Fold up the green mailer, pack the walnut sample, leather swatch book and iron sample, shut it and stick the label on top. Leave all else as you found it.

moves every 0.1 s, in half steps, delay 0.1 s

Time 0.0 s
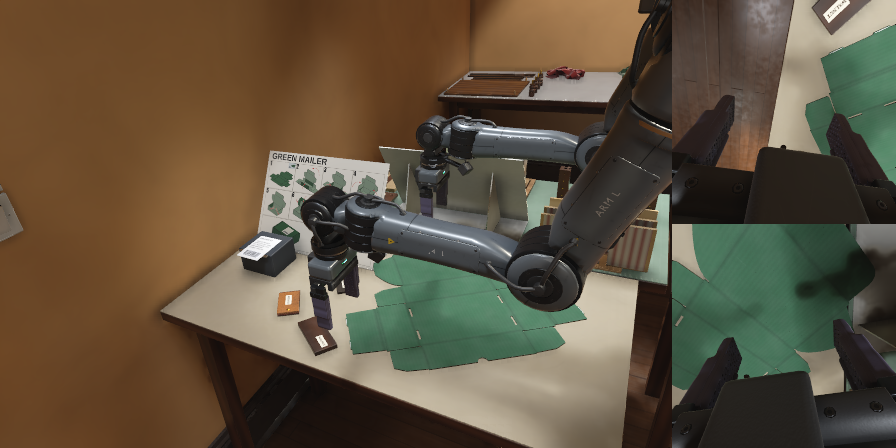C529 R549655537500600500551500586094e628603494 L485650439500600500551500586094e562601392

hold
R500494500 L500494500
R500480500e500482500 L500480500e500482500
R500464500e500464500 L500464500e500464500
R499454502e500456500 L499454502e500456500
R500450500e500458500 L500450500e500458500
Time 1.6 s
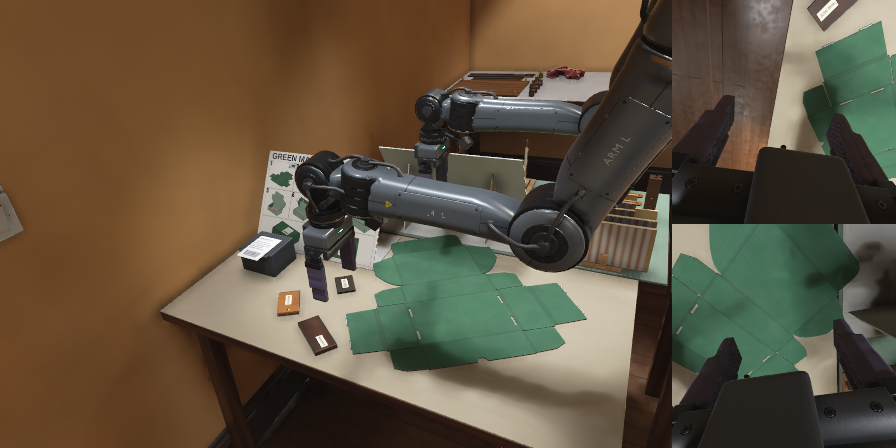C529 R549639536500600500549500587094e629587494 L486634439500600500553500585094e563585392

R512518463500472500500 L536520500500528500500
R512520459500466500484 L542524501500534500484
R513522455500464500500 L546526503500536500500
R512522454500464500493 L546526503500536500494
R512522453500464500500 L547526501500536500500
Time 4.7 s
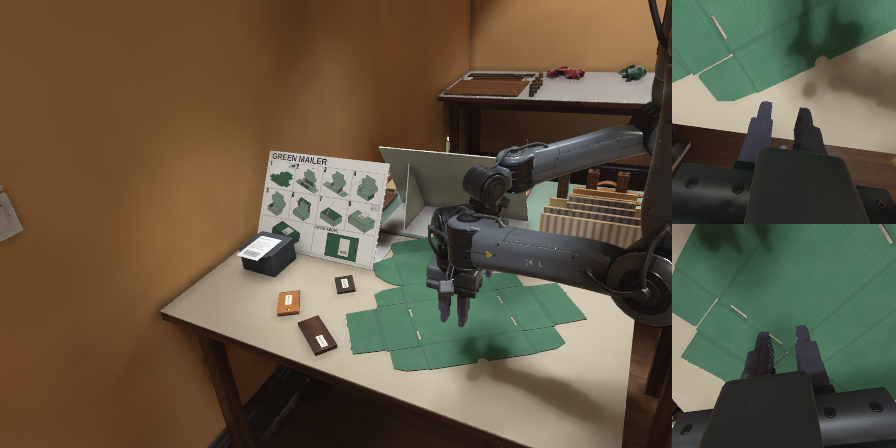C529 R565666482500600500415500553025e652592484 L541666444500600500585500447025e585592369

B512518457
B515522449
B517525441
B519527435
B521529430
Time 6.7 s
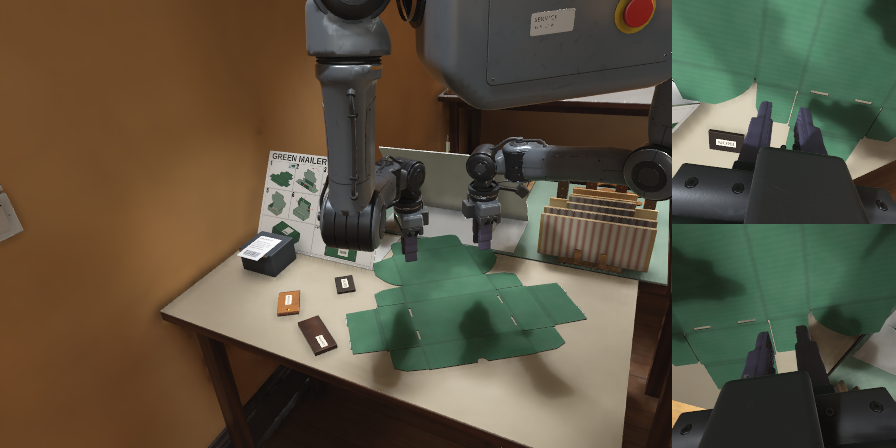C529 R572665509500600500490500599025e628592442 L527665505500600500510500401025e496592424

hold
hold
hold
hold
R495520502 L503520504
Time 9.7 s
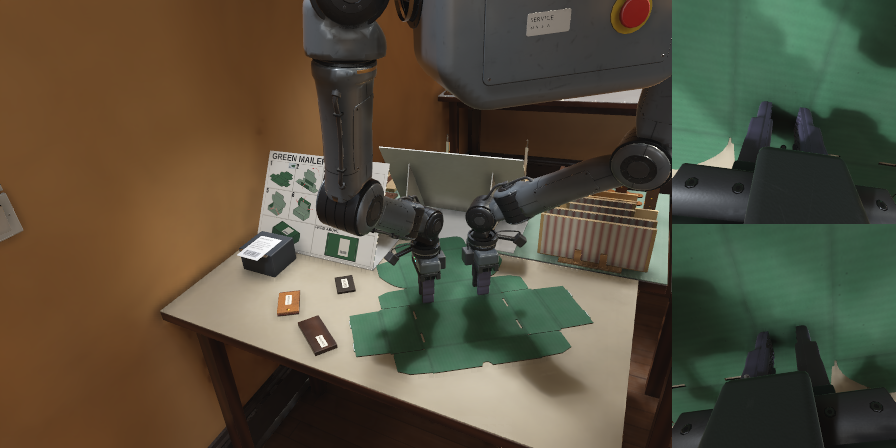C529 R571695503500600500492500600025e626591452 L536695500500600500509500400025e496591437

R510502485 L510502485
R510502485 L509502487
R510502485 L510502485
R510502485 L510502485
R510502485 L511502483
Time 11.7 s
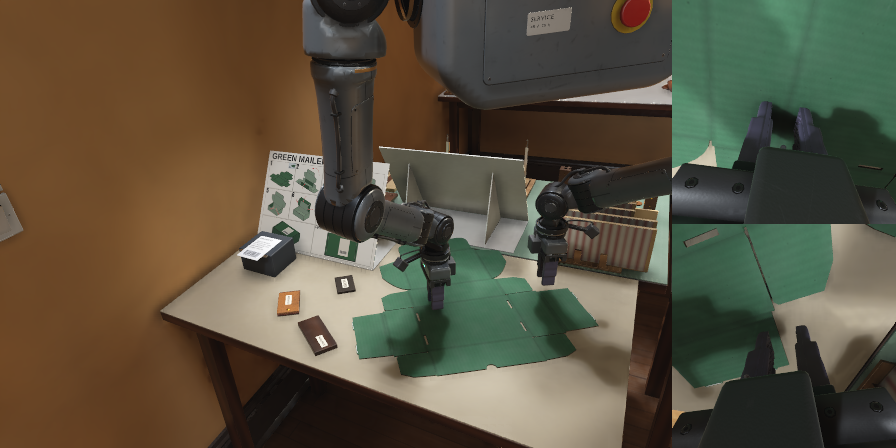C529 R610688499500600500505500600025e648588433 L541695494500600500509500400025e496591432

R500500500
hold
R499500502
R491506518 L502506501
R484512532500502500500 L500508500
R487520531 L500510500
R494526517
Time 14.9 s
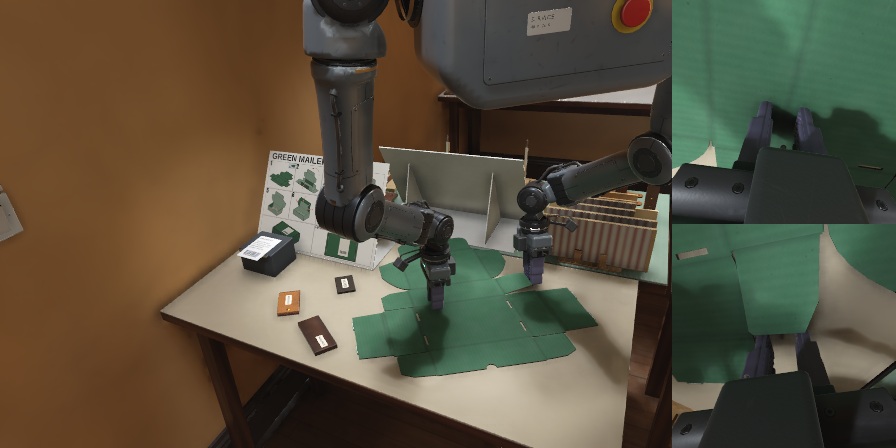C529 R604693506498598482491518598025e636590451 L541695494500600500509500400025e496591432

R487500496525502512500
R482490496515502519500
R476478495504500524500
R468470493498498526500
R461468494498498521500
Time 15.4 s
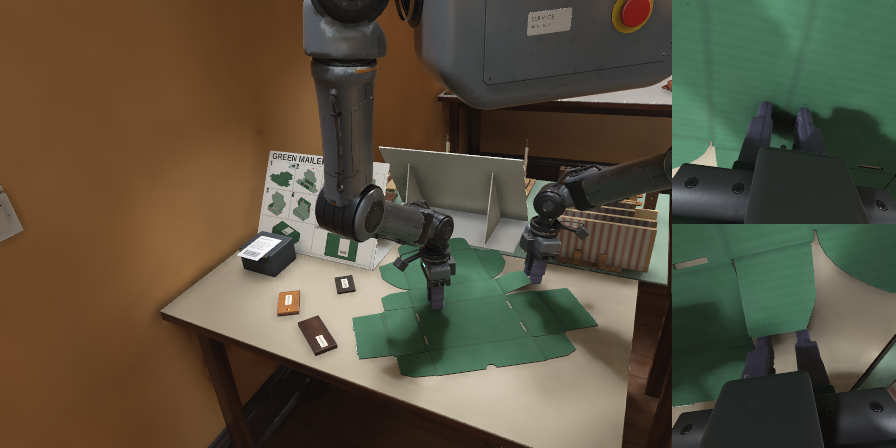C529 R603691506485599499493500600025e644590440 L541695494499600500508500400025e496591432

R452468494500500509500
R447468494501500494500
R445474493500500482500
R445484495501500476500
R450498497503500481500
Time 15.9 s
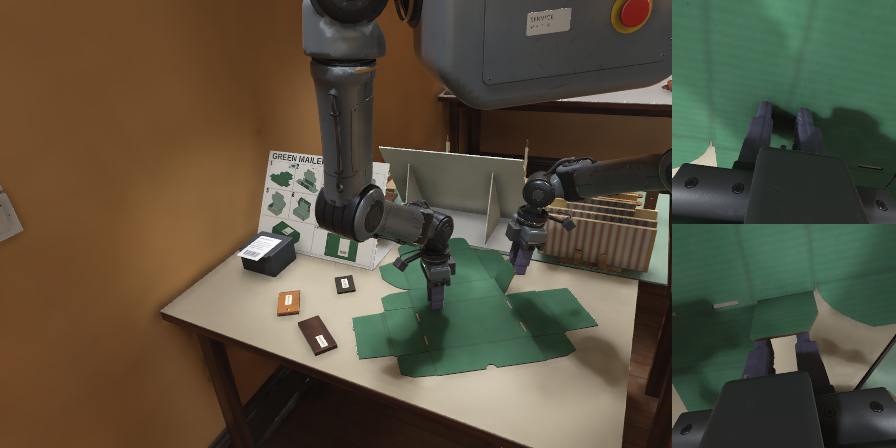C529 R591682504483598498493500600025e640591437 L541695494500600500508500400025e496591432

R459512497502500487500
R468522497
R470528498
R479532498
R487534498
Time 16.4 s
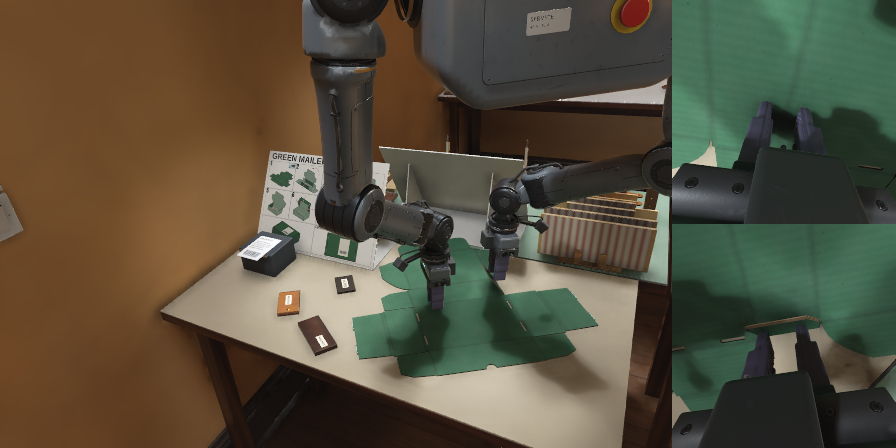C529 R579687504493600500493500600025e634591445 L541695494500600500508500400025e496591432

R496530498
R501522498 L499508502
R503516499 L492498512
R502512501 L477486524
R500508500 L453474532
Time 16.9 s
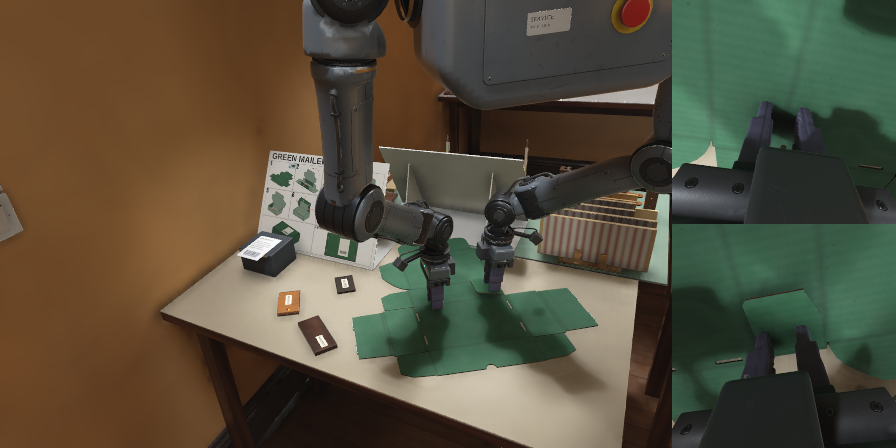C529 R578693503493600500492500600025e633591447 L540695494500600500508500400025e496591433

R497506501 L435472528501496498500
R498506499 L417484510500492500500
L405498497500490500500e470498467
L399502492500488500500
L404504490500488500500
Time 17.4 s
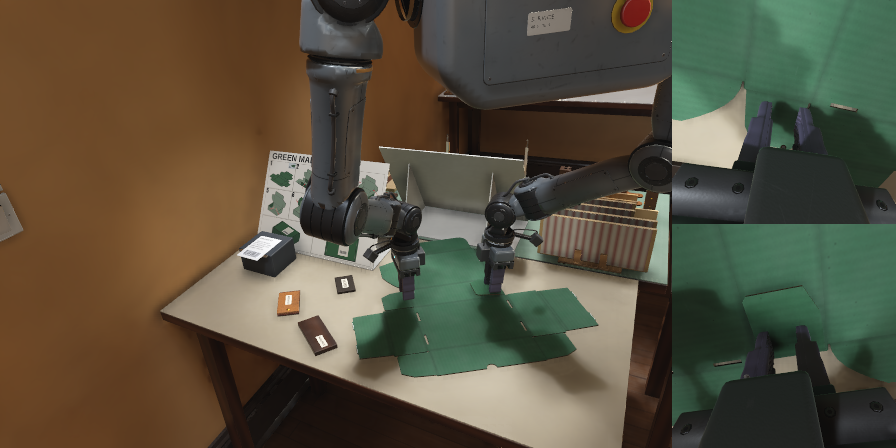C529 R578694504493600500492500600025e633591448 L521690499500600500514500401025e488591428

L423512493500490500500
L446522496500494500500
L474524498
L491518500
L499510502
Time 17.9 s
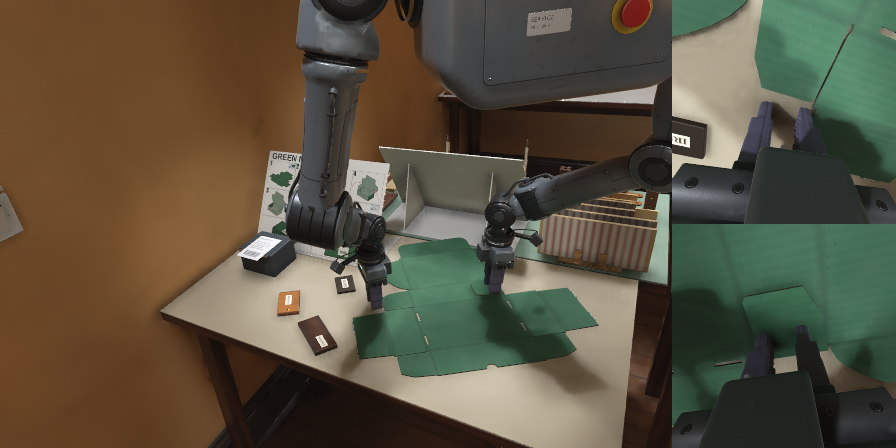C529 R578694504493600500492500600025e633591448 L503694497500600500521500402025e483590425

L500504500
hold
hold
L503500499500496500500
L504502500
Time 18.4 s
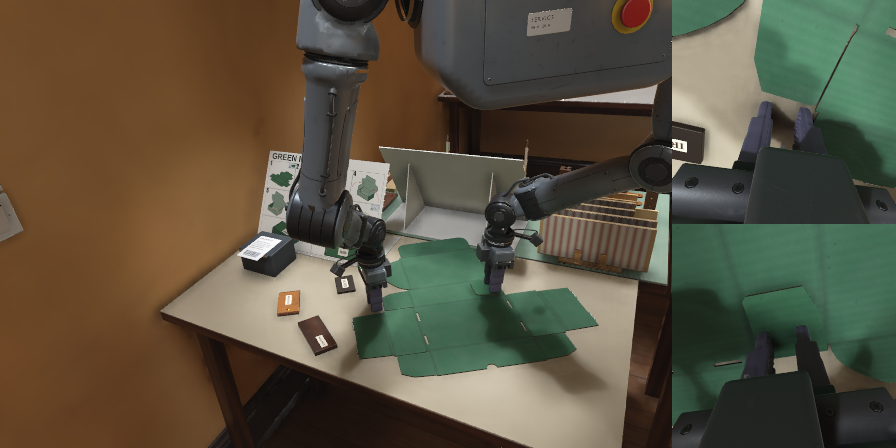C529 R578694504493600500492500600025e632591448 L503695497500600500521500402025e483590426

L506502501502498501500
L504500500
L505500498502498501500
L505500498500496500500
L507500499500494500500
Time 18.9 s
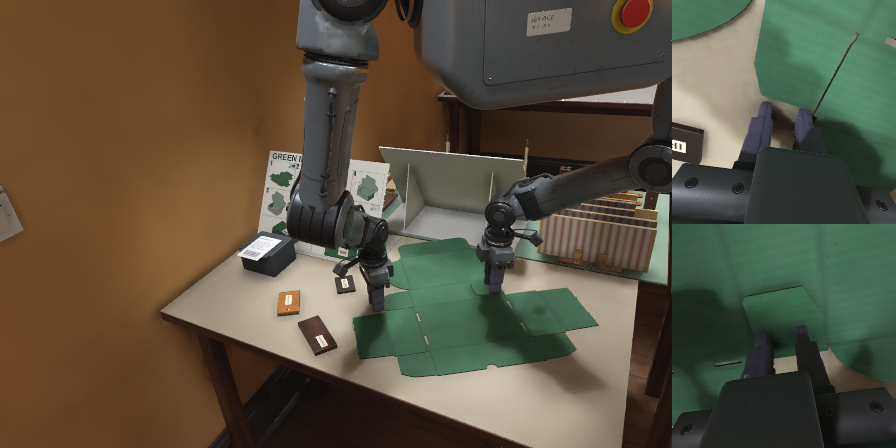C529 R578694504493600499492500600025e633591448 L504695497499600501523501403025e484590426

L509500500498494499500
L511498501485494495500
L511494501474494489500
L513492502474496489500
L513494502476498490500
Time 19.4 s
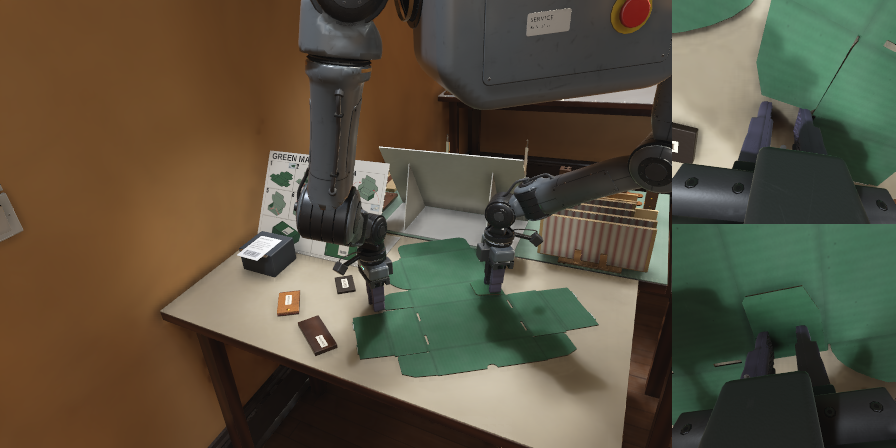C529 R578694504493600500493500600025e633591448 L504695497502600491529490405025e488591430

L513494502476498490500
L513494502478500491500
L514496503486512493500
L513498504492526494500
L515500505498532495500
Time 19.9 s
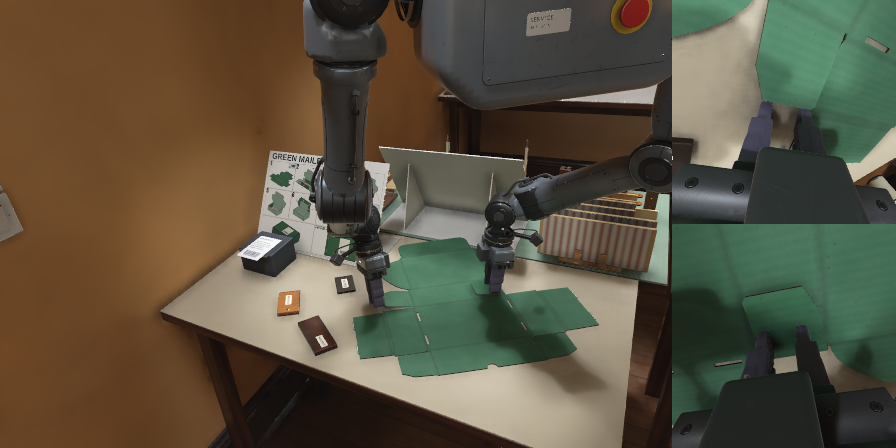C529 R578694504493600500493500600025e633591448 L505693497507595471525470408025e494590443

L513500504503530495500
L512502504514516494500
L511504501523504494500
L511504496528498494500
L510502498529496492500
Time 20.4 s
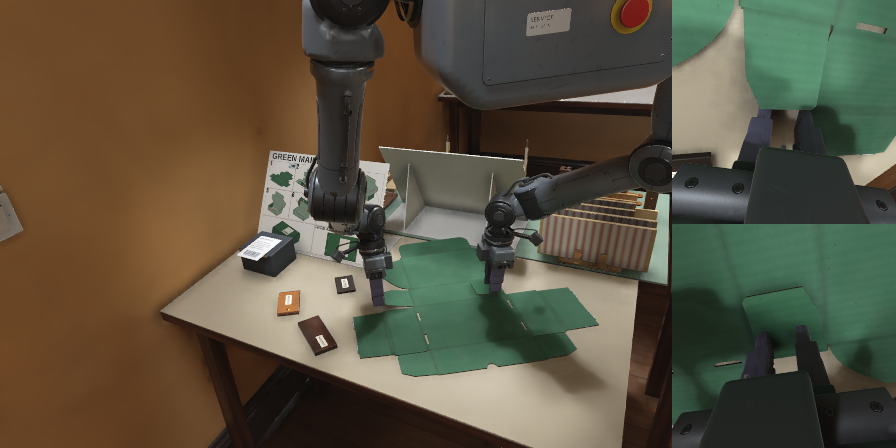C529 R578694504493600500492500600025e633591448 L506694498503597477505477403025e490590441

L512502499529498492500
L512500499527498491500
L518488500517498484500
L523478498508500475500
L530470502504500475500
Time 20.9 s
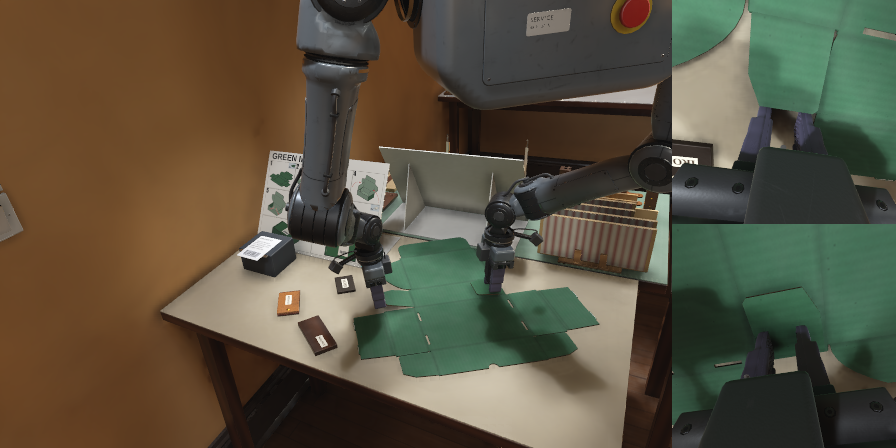C529 R578694504493600500492500600025e633591448 L507693498511599500508499400025e484590427

L538468501503500481500e522504487
L548466502502502492500e528506485
L553468502499502506500
L554474504498500517500
L554484504497500523500
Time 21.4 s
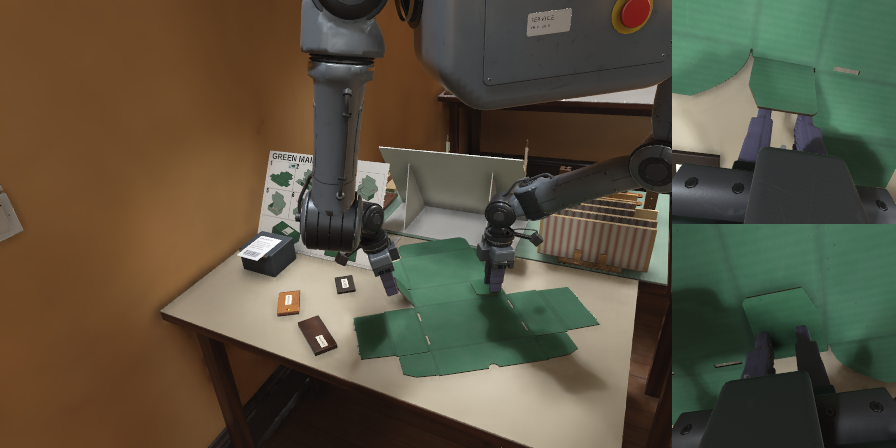C529 R578694504493600500492500600025e633591448 L518683499519598501507500400025e490591422

L550498503499500520500
L543512504501500512500
L533524501
L528528503499500502500
L520532501
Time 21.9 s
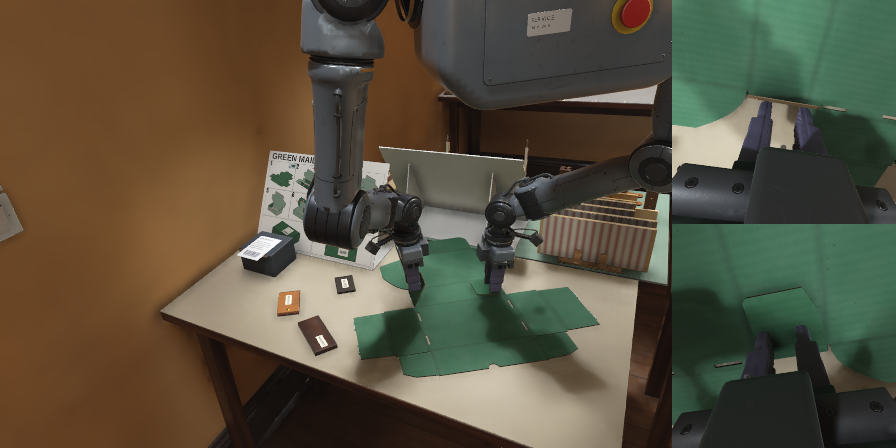C529 R578694504493600500492500600025e633591448 L529685500507600501508500400025e491591427

L513532500
L505528498
L501524498
L498516499
R497502496
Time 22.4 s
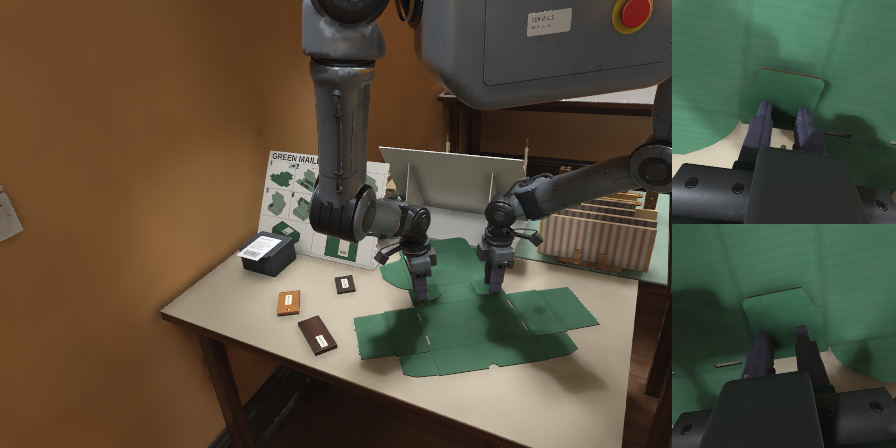C529 R578694504493600500492500600025e633591448 L533692500507600500508500400025e493591432

R497486496 L498488499
R501466498 L494470499
R521452502 L479456498
R543452504 L459452497
R567470500499500497500e531496464 L434470489
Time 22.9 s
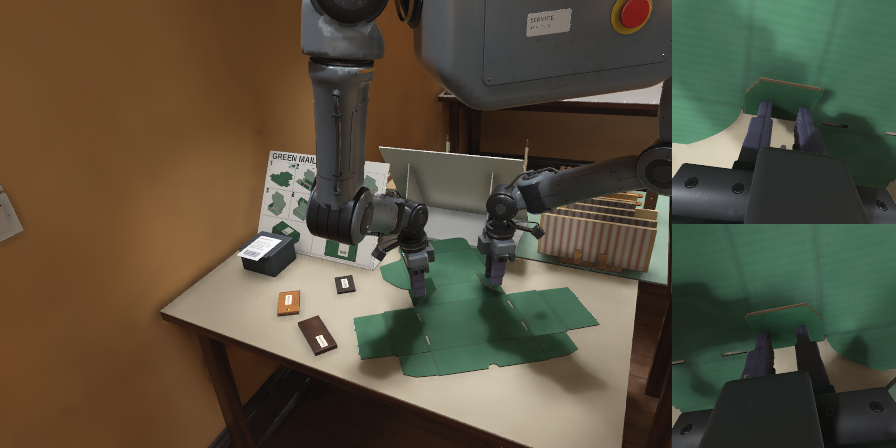C529 R580687504493600500492500600025e635591444 L530687500507600500508500400025e491591429

R581488494 L419490478500500504500
R572502467499502497500 L443500449499500506500
R554506440500506496500 L481504421499500506500
R540508419500508496500 L510508404499500506500
R530508412501506498500 L524510407499500506500
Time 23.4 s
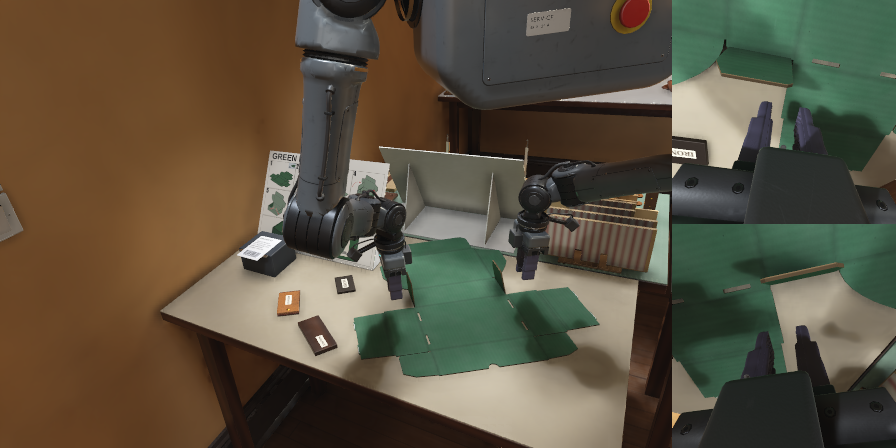C529 R598684497495600500495500600025e646589433 L516683489503600500508500400025e482589416

R525508414501506498500 L537510416
R525508414499506497500 L549510419e485490468
R523510413499506497500 L554512422e491492478
R524510411499506497500 L558512424e495494488
R525508414501506498500 L558512424e496498494
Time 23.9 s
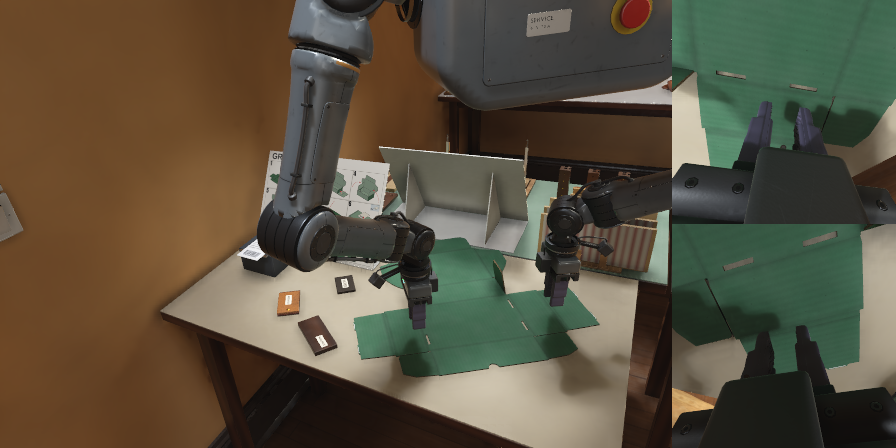C529 R605686473498600500501500600025e659583419 L527686465500600500508500400025e476586406

R522508415501506498500 L556512427e502500496
R520506429499506497500 L546510438
R514504449499504497500 L533506456
R505502476 L517504479
R502502492 L507500495
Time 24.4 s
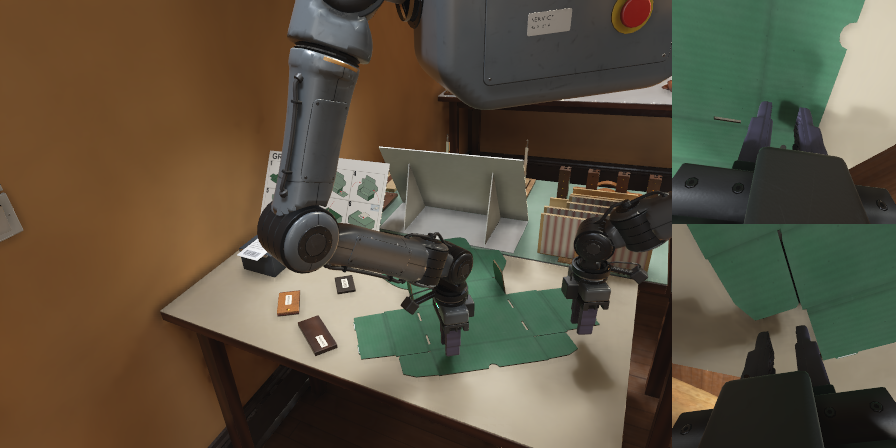C529 R611688452500600500506500600025e668576411 L541689447500600500508500400025e477585405

hold
R500500500
R500502500 L500502500
R502512501500502500500 L503510504
R504524502 L504520504500502500500
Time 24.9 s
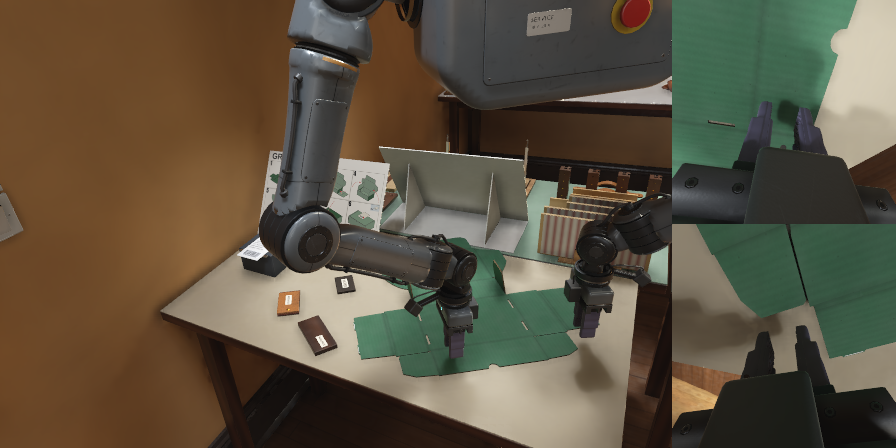C529 R611688451500600500506500600025e668575411 L542689447500600500508500400025e477586406

R504528502 L503526504
R502524501 L500524500
R500520500 L498520499
R498514499 L500516500
R498508499500502500500
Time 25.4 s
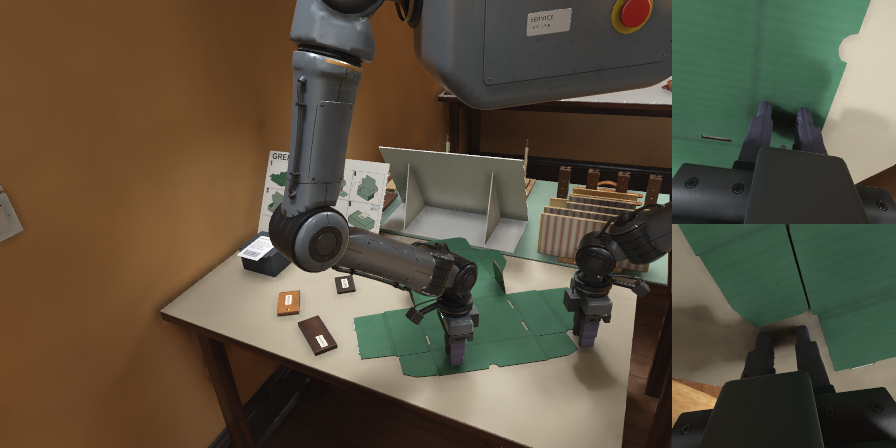C529 R612695452500600500507500600025e665578413 L542695447500600500507500400025e480587408

R497504501500504500500 L500510500
R496500500503502499500
R496500500
R496500500502502501500
R494500499500504500500
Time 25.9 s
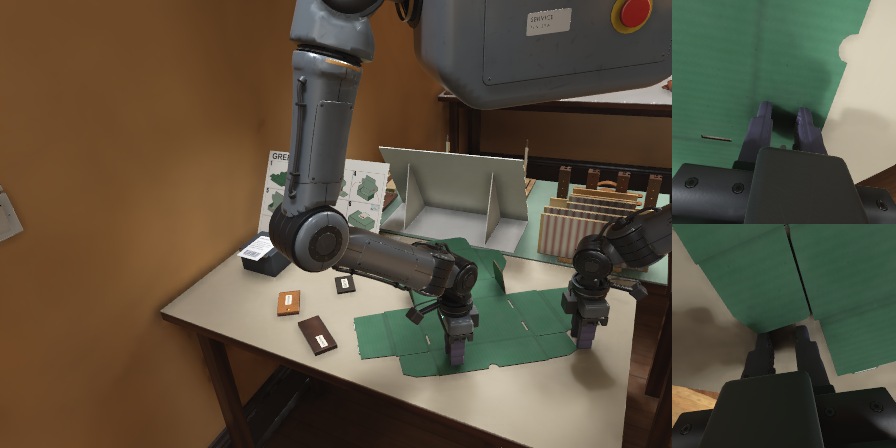C529 R611696451500600501509499600025e664578413 L542695447500600500507500400025e480587408

R492500498500506500500
R489500499497508501500
R487498500487506504500
R487494500474504507500
R487494500471504508500
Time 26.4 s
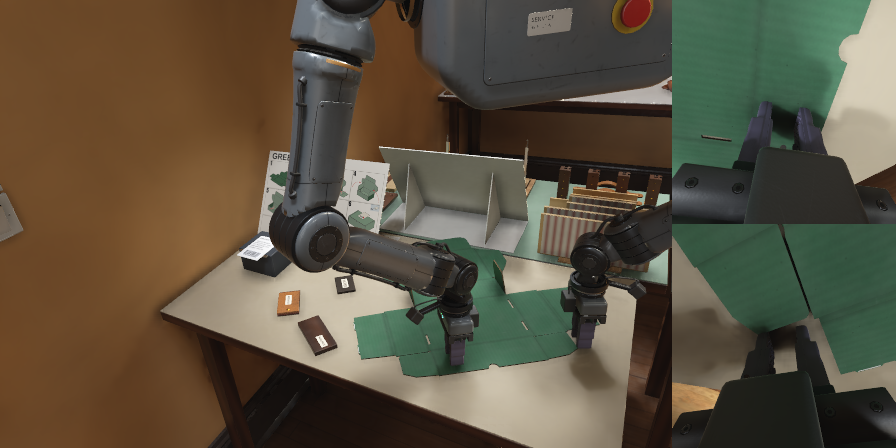C529 R611695451501600494513506599025e662579412 L542695447500600500507500400025e480587408

R487494500474504507500
R487494500477504506500 L500510500500500500500
R485494499479502507500
R484494501484488505500
R483496503491474504500
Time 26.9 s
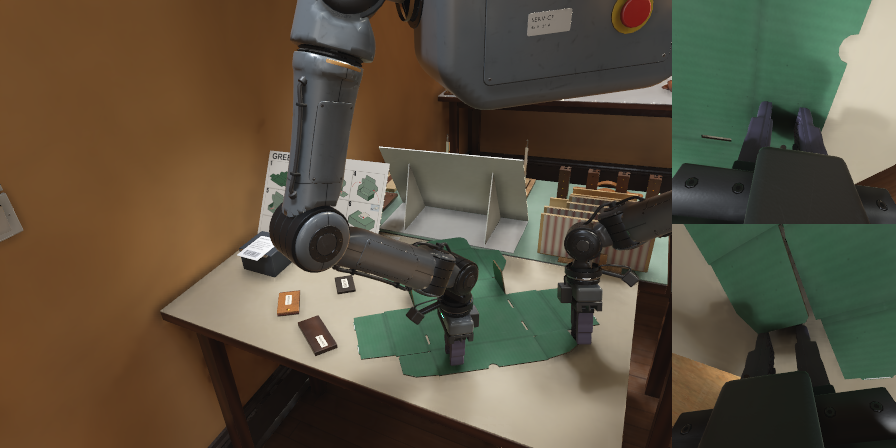C529 R611694451497596471513529595025e650584412 L542695447500600500507500400025e480587408

R482500505497470505500
R483502503503472508500
R486502502513484509500
R487502500521496511500
R485500499527502513500
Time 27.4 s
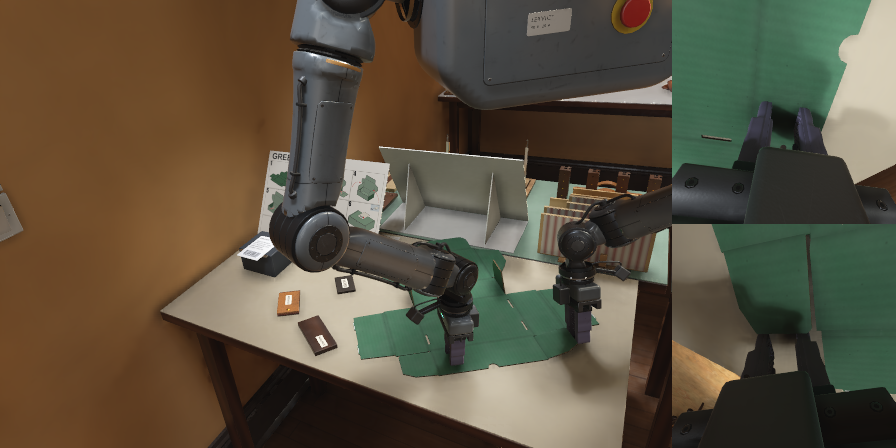C529 R610694452500597477491523597025e656584417 L542695447500600500507500400025e480587408

R486500497528504512500
R484500496528504512500e540474482
R484498496527504513500
R479486496516502521500
R473476496505500527500
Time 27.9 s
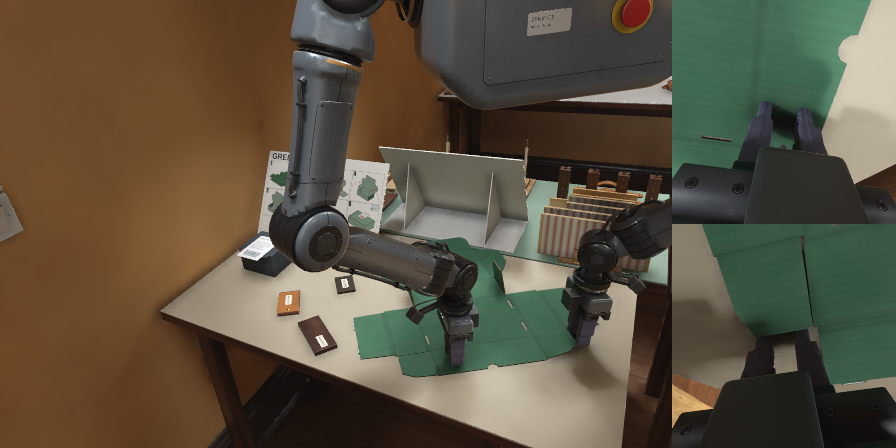C529 R609694452491600498493501600025e666578413 L542695447500600500507500400025e480587408

R466468496500500527500
R457464496498500521500
R446464496500500509500
R442468496501500494500
R442476496502500483500
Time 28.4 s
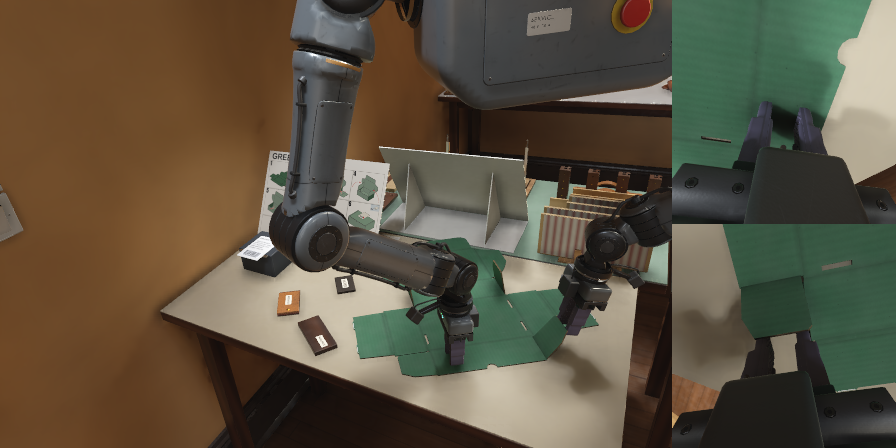C529 R601685451478597499493500600025e670574411 L542695447500600500507500400025e480587408

R445484497502500479500
R451496496501500480500
R457510496500500487500
R465524498
R471530499
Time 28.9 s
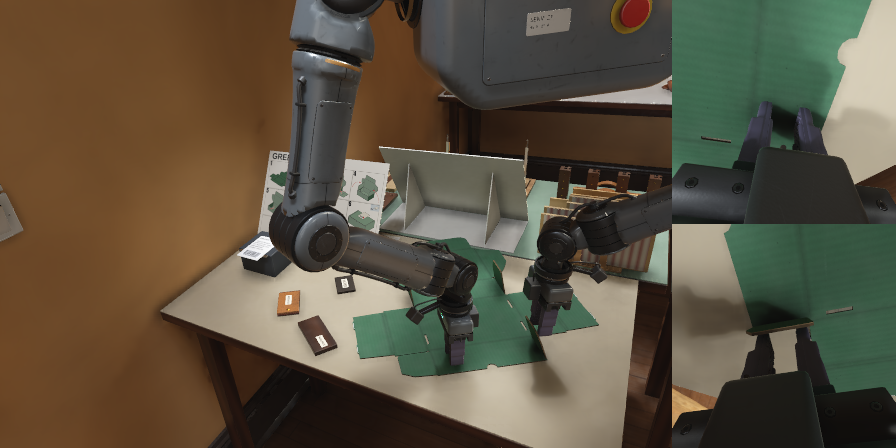C529 R587684450493600499493500600025e660581414 L542695447500600500507500400025e480587408

R481532497
R487532498
R494528499
R500522500 L500508500
R503516499 L494492499
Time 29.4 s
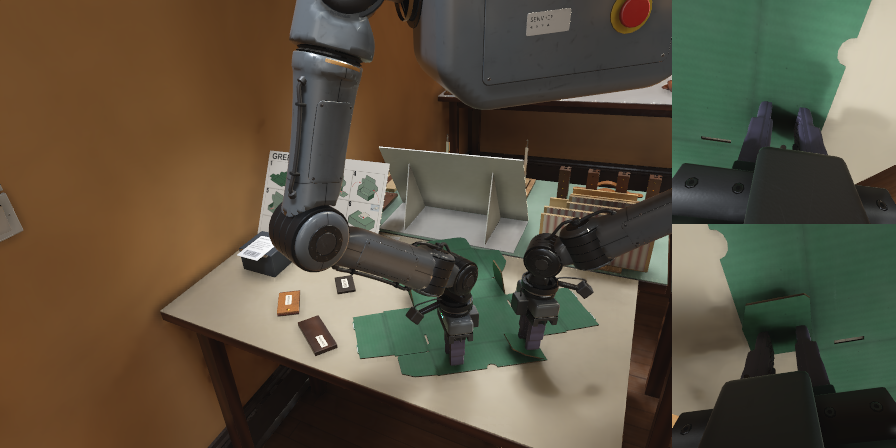C529 R582692450493600499493500600025e652585417 L542695447500600500507500400025e480587408

R503512499 L483478498
R500510500 L455474496500496500500
R500508500 L429480494500492500500
L414490493500490500500
L410498493500488500500
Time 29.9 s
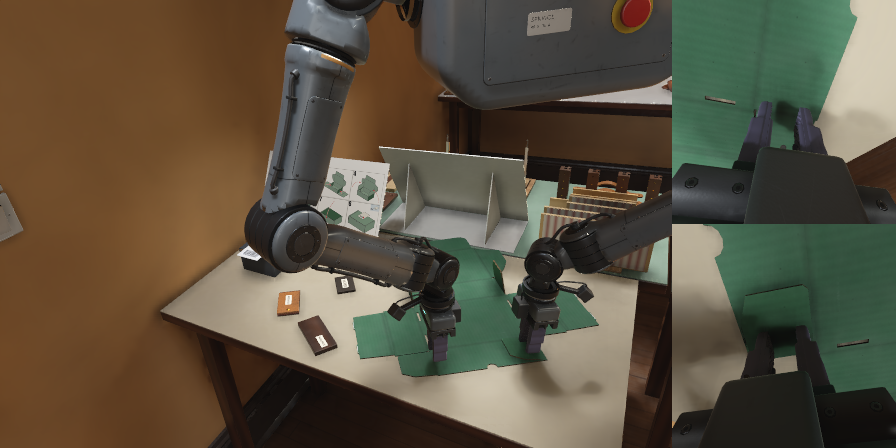C529 R583694450492600499493500600025e652585417 L531690446500600500511500401025e473583403

L410502493500488500500
L411504494500490500500
L433514496500492500500
L459522497500494500500
L483522498
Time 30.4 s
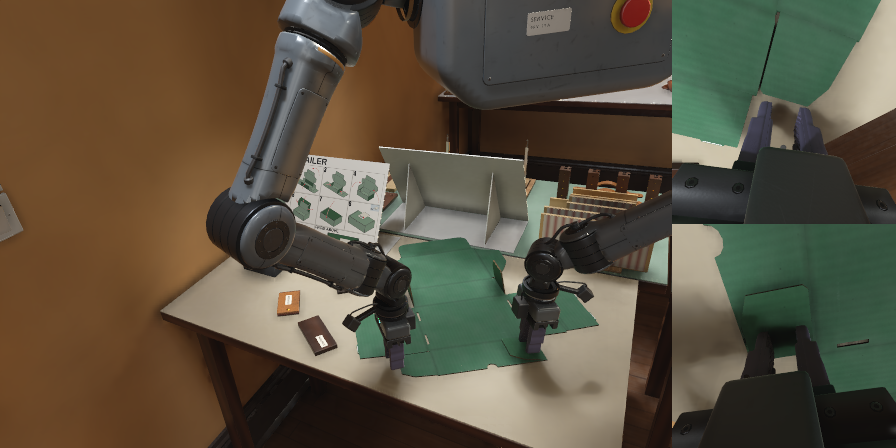C529 R583694450492600499493500600025e652585417 L509692444500600500520500402025e463576396

L493518501
L499510502
hold
hold
L503502499500498500500
L505502498
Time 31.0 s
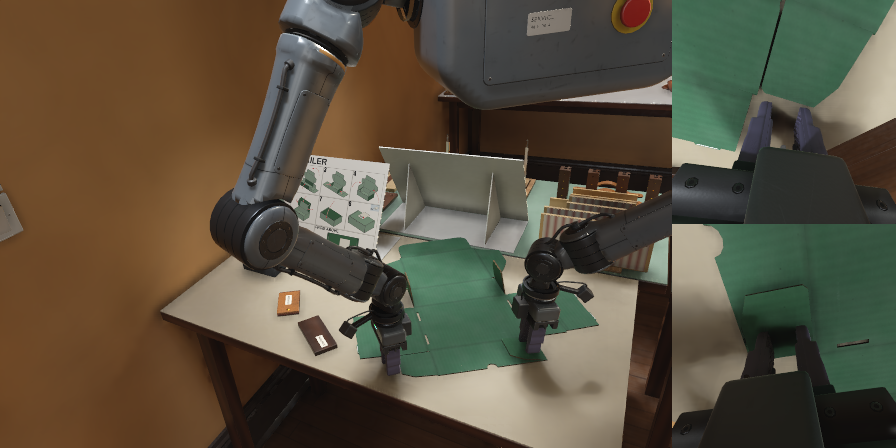C529 R583694450492600499493500600025e652585417 L508695444500600500521500402025e464577397

L507502499502498501500
L506500501
L506500501
L509500500501496498500
L511500501501494498500
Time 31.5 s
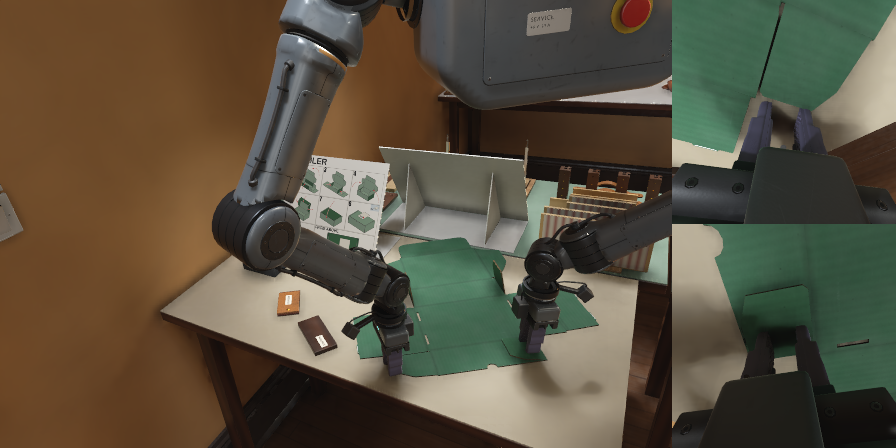C529 R583694450492600499493500600025e652585417 L509695444499600501522501403025e464577397

L513500500499492497500
L515498501487494494500
L515494501474494489500
L516492504472496488500
L514494503476496490500
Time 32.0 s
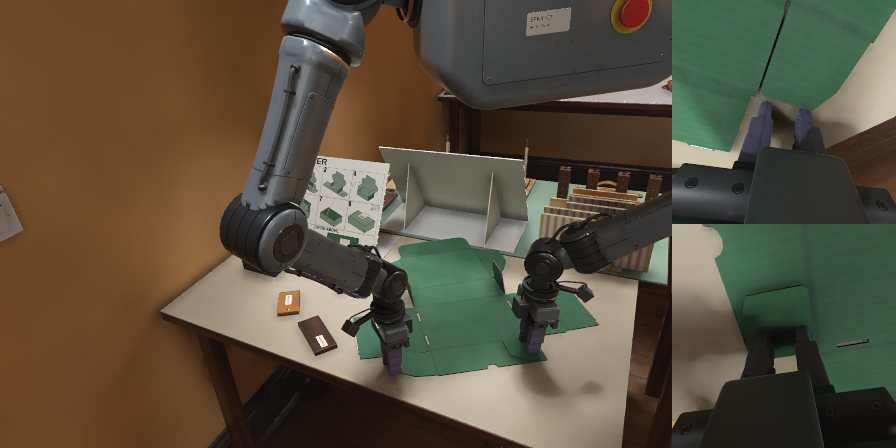C529 R583694450493600499493500600025e652585417 L509695444501600491528491404025e468579397

L514494503478496491500e553526511
L514494503478500491500
L516496504484512492500
L515498505492524494500
L515500505498530495500
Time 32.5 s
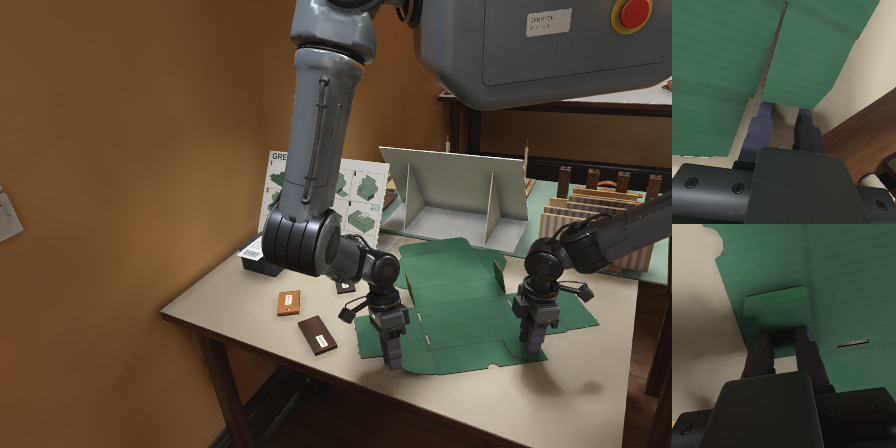C529 R583694450493600499493500600025e652585417 L510693444505595469521469407025e479586403

L515500505504530493500
L513502504513516493500
L513502502524502492500
L514502498529498492500
L513500497529498492500
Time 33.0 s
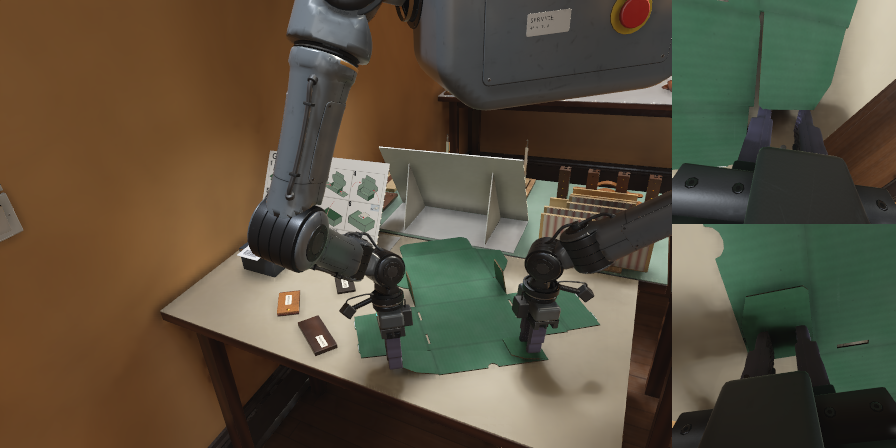C529 R583694450493600499493500600025e652585417 L510694445503597477505477403025e472583403

L514500498529498492500
L514498498527496491500
L519488498518498482500
L525476499508500475500
L531470500504500475500
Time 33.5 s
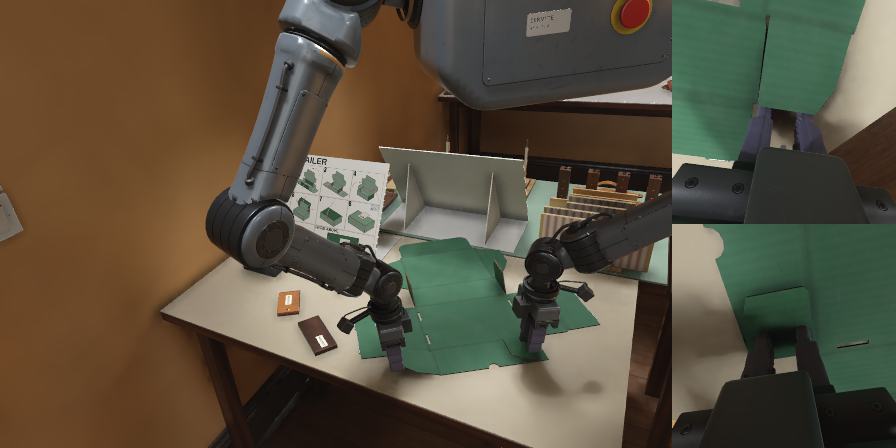C529 R583694450493600499492500600025e652585417 L511693445511599500507499400025e461576397

L540466500502500479500
L549464500500502491500
L551468501499502506500
L553474502500500518500
L555482503499500524500
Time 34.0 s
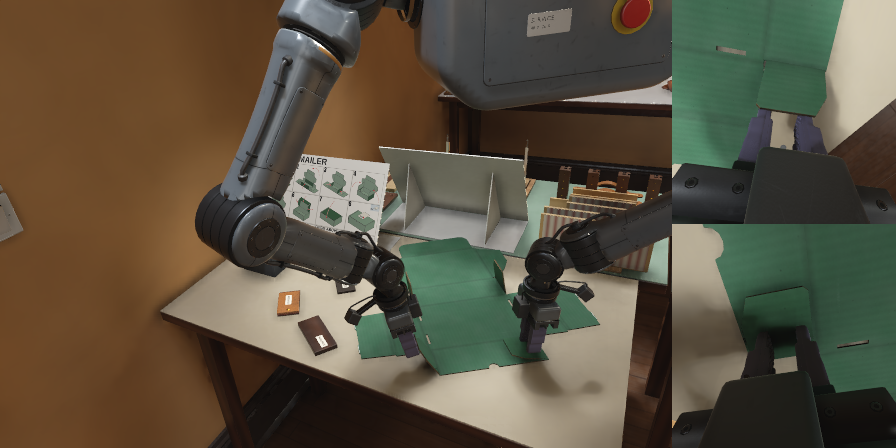C529 R583694450493600499493500600025e652585417 L521684446521598501507500400025e460574395

L550496503497500519500
L543512504498500513500
L534524504
L529528501
L520532501
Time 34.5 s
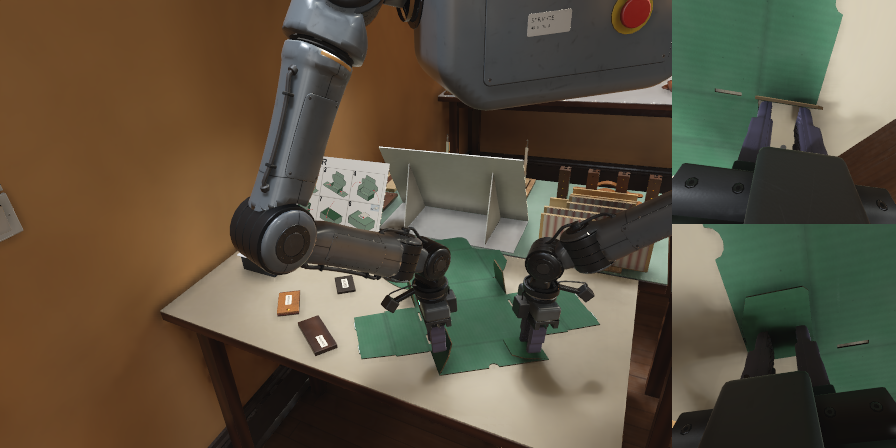C529 R583694450493600499493500600025e652585417 L534685447507600500507500400025e470581399

L513532502
L506528501
L498524499
L496516498
R496504498
